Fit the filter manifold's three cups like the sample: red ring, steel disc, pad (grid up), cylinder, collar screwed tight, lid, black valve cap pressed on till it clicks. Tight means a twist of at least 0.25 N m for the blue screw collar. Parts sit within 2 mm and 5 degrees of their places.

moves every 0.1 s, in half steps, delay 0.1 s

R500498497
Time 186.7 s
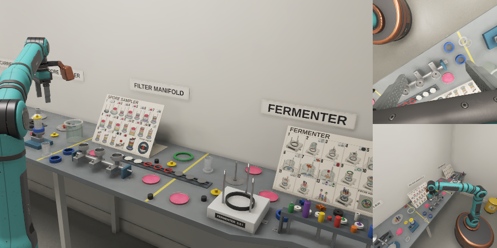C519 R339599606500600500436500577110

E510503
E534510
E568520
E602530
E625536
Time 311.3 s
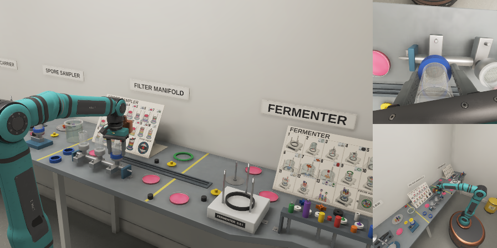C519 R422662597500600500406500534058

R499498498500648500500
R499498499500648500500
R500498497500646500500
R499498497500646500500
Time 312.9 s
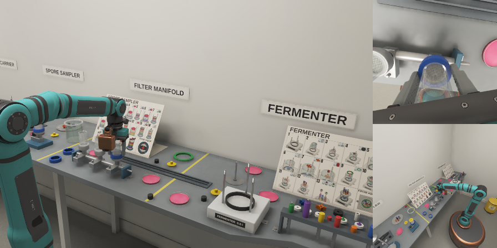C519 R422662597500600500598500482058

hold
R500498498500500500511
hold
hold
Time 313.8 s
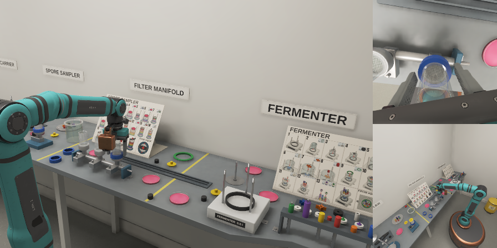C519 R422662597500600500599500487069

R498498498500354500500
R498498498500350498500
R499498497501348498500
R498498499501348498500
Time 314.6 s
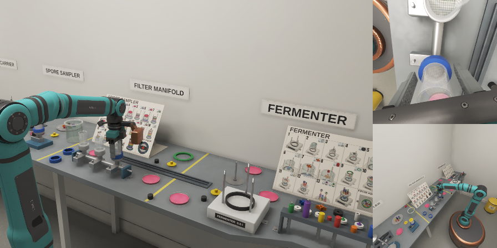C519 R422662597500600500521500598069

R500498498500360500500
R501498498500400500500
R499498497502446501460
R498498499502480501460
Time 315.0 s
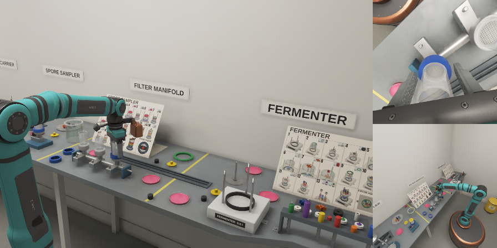C519 R422661597500600500444501583069

R499498499501496501460
R499498499501500501490
R499498499501508501490
R499498499501538501490
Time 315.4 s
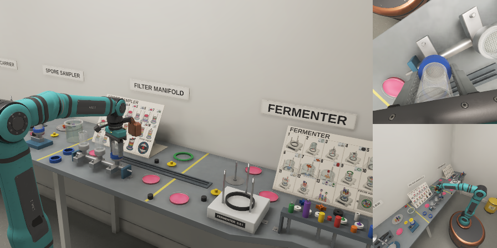C519 R422661597500600500432500573058

R499498499500572500500
R498498499500600500500
R499498497502610501500
R499498497502612501500
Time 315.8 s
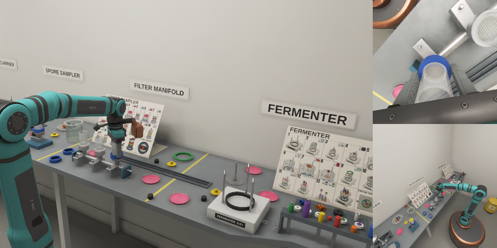C519 R422662597500600500456500590058

R499498497502614501500
R498498498502614500500
R498498498502614500500
R500498498502614500500
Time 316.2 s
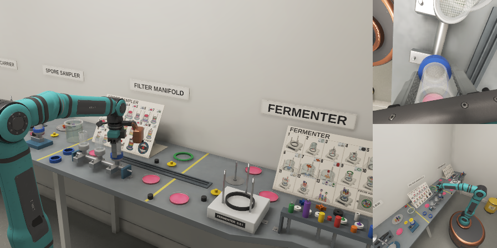C519 R422662597500600500509500600058

R499498498500616500500
R499498498500620500500
R499498498500614500500
R500498497500586500490
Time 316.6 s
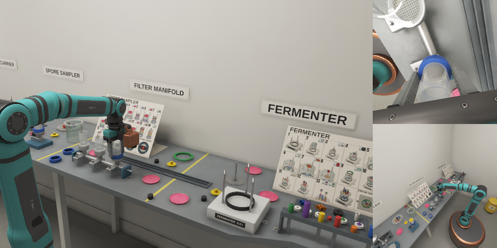C519 R422662597500600500568500573059

R500498497500550500490
R499498497500522500490
hold
hold
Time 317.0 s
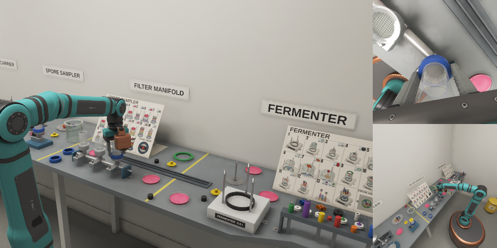C519 R422662597500600500589500546058

hold
hold
R499498497500506500514
hold
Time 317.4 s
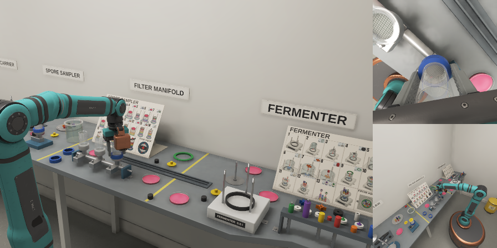C519 R422662597500600500590500544058

hold
hold
R498492499
R498472499500500500500
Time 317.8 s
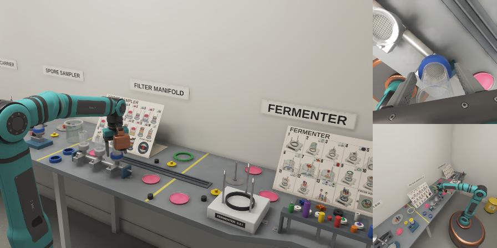C519 R422662597500600500590500543072

R498444499500496500500
R498402499500488500500
R493370501500476500500
R476368508500456500500
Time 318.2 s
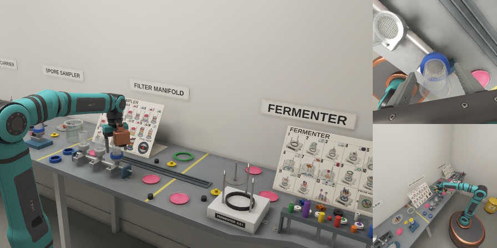C519 R422655597500600500590500544072

R449386518500436500500
R407420537500416500500
R369448552500402500500
R339474560500396500500
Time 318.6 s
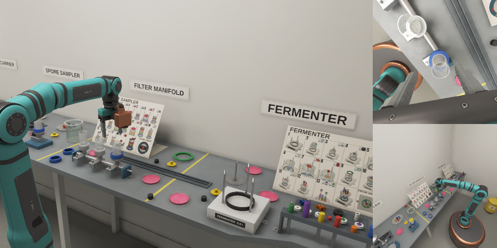C519 R416636600500600500573500568072

R327496560500392500500
R323514558501390502500
R322528555501388502500
R324542554500382502500
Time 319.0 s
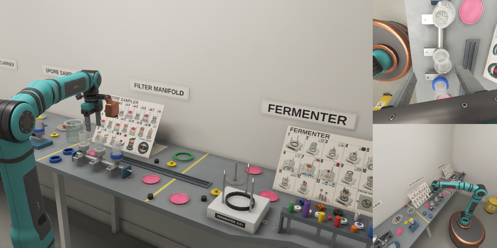C519 R390634609501600499523500597072

R324554552500378502500
R328564548500376502500
R333576548501382502500
R348592545501398503500
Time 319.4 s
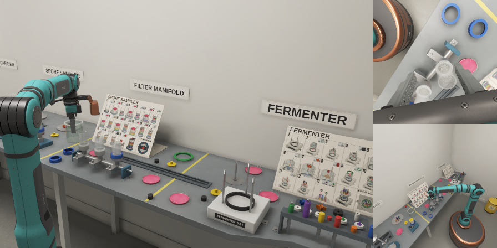C519 R363641618501600499459501591072

R368610539501420503500
R402634530500446503500
R434646519501466501500
R464632509501482502500
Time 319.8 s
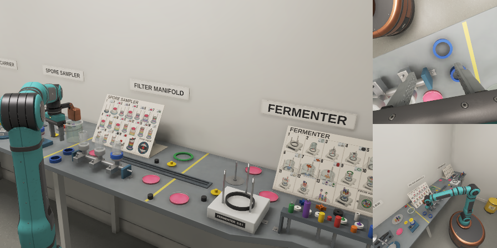C519 R340657625501600499420501561072

R484602501
R494562499
hold
hold
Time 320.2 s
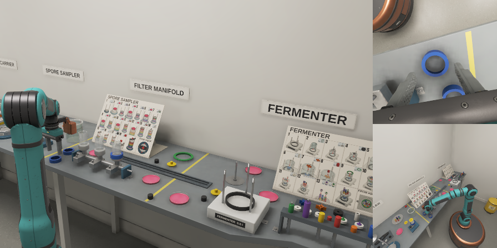C519 R336676627500600500416501554072

hold
hold
R499512498
R499528498
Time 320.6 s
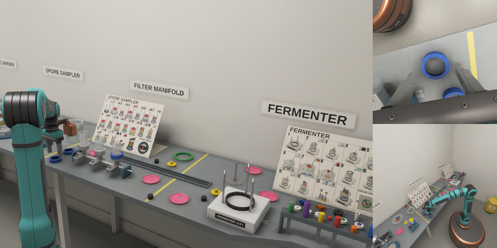C519 R336677627500600500416500554072

R499542498
R499544498
R499530498
R499516498500500500460
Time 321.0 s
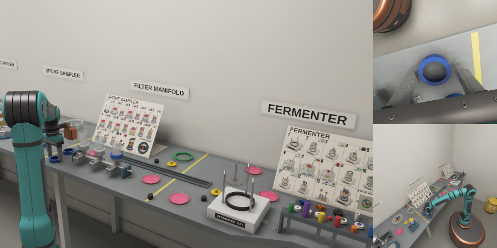C519 R336683627500600500416500554072

R501504497500500500460
R501500497500500500460
R501498497500500500490
R501494497500500500490
R501476497500498500490
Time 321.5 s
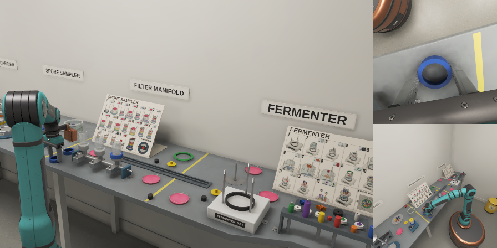C519 R336685627500600500416500554058

R503450498500494500500
R511410498501472502500
R521378496500444500500
R535370496500410500500
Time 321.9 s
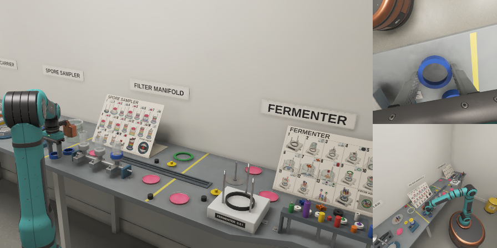C519 R337677627500600500412500548058

R544380494502384499500
R549402496500370500500
R552418496500366500500
R552426495500366500500
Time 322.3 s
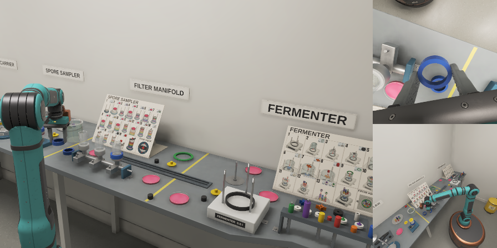C519 R343658626500600500401500488058

R552430495500366500500
R550432495500366500500
R551434495500366500500
R549436495500366500500
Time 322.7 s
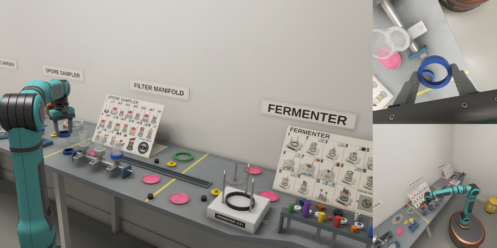C519 R352648626500600500435500424058

R553438495500364500500
R552442494499364498500
R552448495500364498500
R552456495500366498500
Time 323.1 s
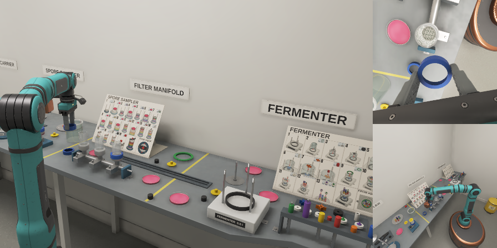C519 R360638626499600500503500400058

R551468497500366500500
R552484496500366500500
R553504495500364500500
R548524495501376498500
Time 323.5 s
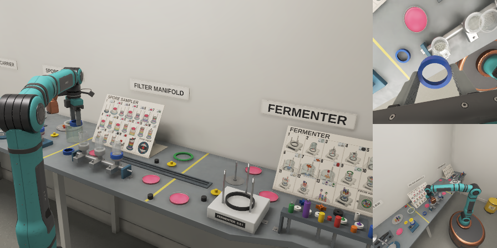C519 R367634625499600500563500422058

R537540495500402497500
R523542496501436497500
R512530497499466498500
hold
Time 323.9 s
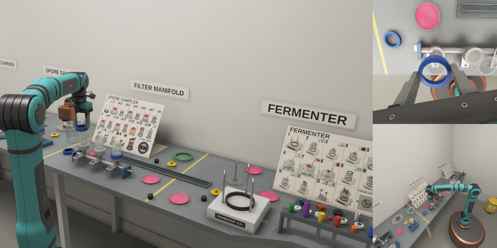C519 R374640625500600500596500474058

R501502498
hold
hold
R499510496
R500522498
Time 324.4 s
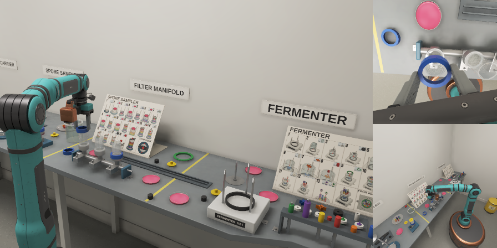C519 R374641625500600499597500477058

R500540498
R500552498
R499562496
R499568496
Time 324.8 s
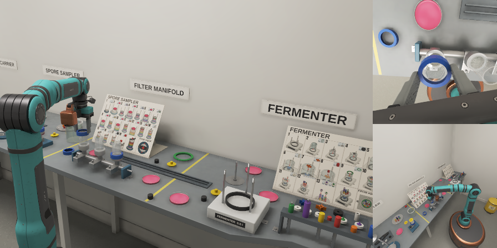C519 R374646625500600499597500477058

R499564496
R500554498
R500538498
R499526496500508500500
